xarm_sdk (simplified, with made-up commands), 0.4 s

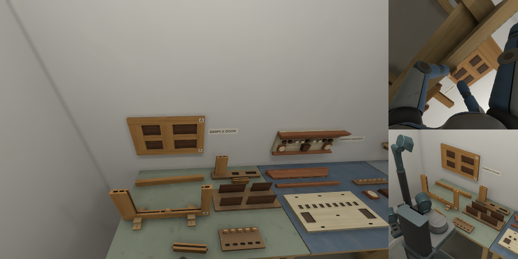R 166 344 3, 100 0 -3, 3 0 100, 30, tips 0 -24 157, 124 0 138, 0 24 157, -124 0 138. Base. Camera 30 159 785, 85 -5 -52, -5 -100 0
arm.set_servo_cartesian([166.4, 344.4, 3.1, 91.8, 0.0, 90.2])
arm.set_gripper_position(158)
arm.move_thumb(0.0, -24.4, 157.4)
arm.move_index(124.4, 0.0, 137.7)
arm.move_middle(0.0, 24.3, 157.4)
arm.move_ring(-123.9, 0.0, 138.2)
base.move(0.0, 0.0, 0.0)

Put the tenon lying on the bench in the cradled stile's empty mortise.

arm.set_servo_cartesian([192.4, 344.2, 3.5, 91.8, 0.1, 90.2])
arm.set_gripper_position(160)
arm.move_thumb(0.0, -24.7, 157.9)
arm.move_index(124.7, 0.0, 138.2)
arm.move_middle(0.0, 24.6, 157.5)
arm.move_ring(-123.7, 0.0, 137.4)
base.move(0.1, 0.0, 0.0)
